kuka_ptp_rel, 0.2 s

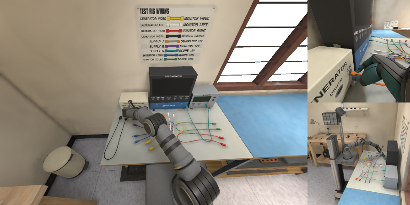R joints -30 70 13 56 103 -73 2, 623 203 51, 73 -3 -68, -4 -100 0, 0, tips 13 32 104, 13 50 105, 6 38 52. Torso joints 563. Base. Head -3 45. Camera 18 155 718, 71 -4 -70, -5 -100 0

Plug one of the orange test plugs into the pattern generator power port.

PTP_REL {A1 -0.03, A2 0.51, A3 0.03, A4 -1.01, A5 0.03, A6 -0.10, A7 -0.49}
SET_thumb({thumb_x -1.6, thumb_y 0.0, thumb_z 0.2})
